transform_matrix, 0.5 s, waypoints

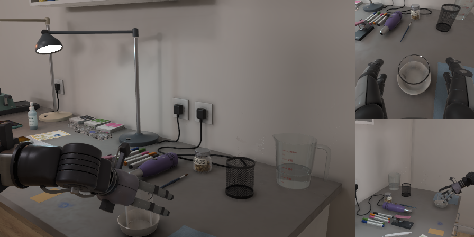R 124 -574 85, 70 -37 -61, -47 -88 0, 126, tips 19 -74 146, 18 74 147, -18 74 146, -18 -74 146. Camera -660 -611 474, 97 -7 -25, -7 -100 -1
matrix: 0.535 -0.469 0.702 0.124 -0.285 -0.883 -0.373 -0.574 0.795 0.000 -0.606 0.085; gripper: 0.126; thumb: 0.019 -0.074 0.146; index: 0.018 0.074 0.147; middle: -0.018 0.074 0.146; ring: -0.018 -0.074 0.146

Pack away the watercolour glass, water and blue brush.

matrix: 0.536 -0.469 0.702 0.124 -0.285 -0.883 -0.373 -0.574 0.795 0.000 -0.607 0.178; index: 0.018 0.073 0.146; ring: -0.018 -0.073 0.146
